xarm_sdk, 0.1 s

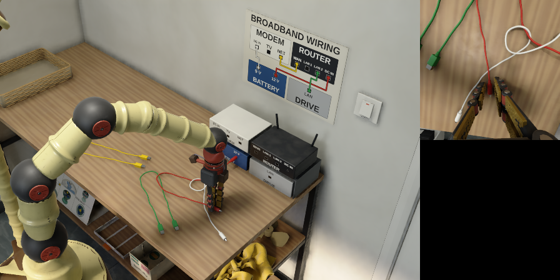R 590 25 26, 0 -1 -100, 85 53 -1, 22. Camera 24 -1048 1277, 36 69 -62, 89 -45 0
arm.set_servo_cartesian([590.5, 24.5, 26.4, -179.7, 0.4, 121.8])
arm.set_gripper_position(140)

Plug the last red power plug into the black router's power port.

arm.set_servo_cartesian([589.8, 24.8, 20.1, -179.6, 0.3, 121.7])
arm.set_gripper_position(0)
